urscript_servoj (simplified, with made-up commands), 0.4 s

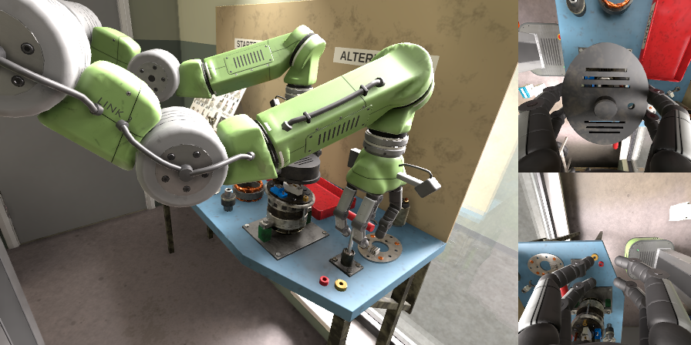R joints 16 -8 46 75 121 147 -75, 468 -312 195, 0 0 -100, -100 0 0, 28, tips 19 -22 146, 18 22 147, -18 21 147, -18 -21 147. L joints -29 19 33 56 128 137 -23, 530 -51 215, 0 0 -100, 100 0 0, 105, tips 19 61 148, 18 -60 147, -18 -59 147, -18 60 147. Torso joints 839. Base. Camera 68 -541 500, 54 72 -43, 81 -58 4
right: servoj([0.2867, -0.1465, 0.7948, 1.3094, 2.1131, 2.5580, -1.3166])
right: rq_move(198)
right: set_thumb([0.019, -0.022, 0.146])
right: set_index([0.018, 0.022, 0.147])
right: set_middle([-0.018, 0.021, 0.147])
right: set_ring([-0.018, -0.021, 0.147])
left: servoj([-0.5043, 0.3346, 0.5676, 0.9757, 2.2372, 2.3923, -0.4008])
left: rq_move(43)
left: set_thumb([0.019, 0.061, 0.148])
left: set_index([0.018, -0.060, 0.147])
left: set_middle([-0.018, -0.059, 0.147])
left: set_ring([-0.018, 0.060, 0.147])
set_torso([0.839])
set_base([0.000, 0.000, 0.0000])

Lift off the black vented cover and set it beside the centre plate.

right: servoj([0.2864, -0.1477, 0.7954, 1.3105, 2.1128, 2.5582, -1.3166])
right: rq_move(197)
right: set_thumb([0.019, -0.022, 0.147])
right: set_index([0.018, 0.023, 0.147])
right: set_ring([-0.018, -0.021, 0.146])
left: servoj([-0.4947, 0.3084, 0.6050, 0.9815, 2.2100, 2.4304, -0.4385])
left: rq_move(73)
left: set_thumb([0.018, 0.040, 0.150])
left: set_index([0.018, -0.022, 0.147])
left: set_middle([-0.018, -0.023, 0.147])
left: set_ring([-0.018, 0.023, 0.146])
set_base([0.000, 0.000, 0.0001])
